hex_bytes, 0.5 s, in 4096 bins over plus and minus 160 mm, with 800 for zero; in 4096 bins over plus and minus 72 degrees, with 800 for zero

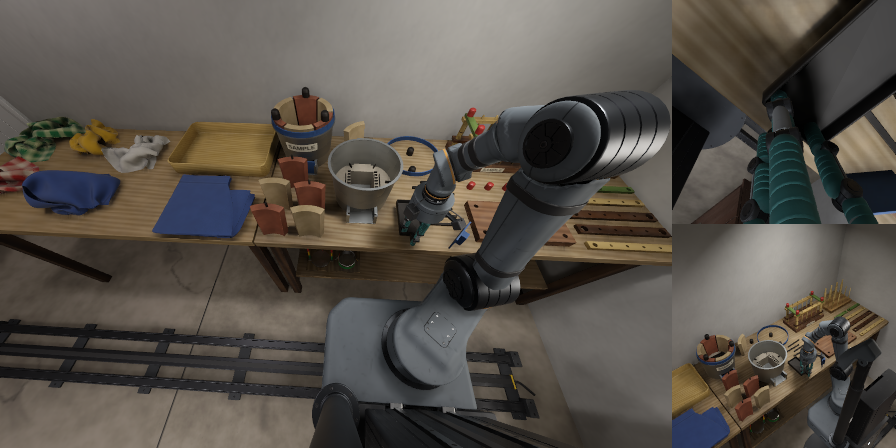R 250 635 368, 0 100 0, 6 0 100, 40. Base. Camera 675, 0 84 54, 100 0 0

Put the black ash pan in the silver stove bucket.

84177D7E9800800800C1D800800800
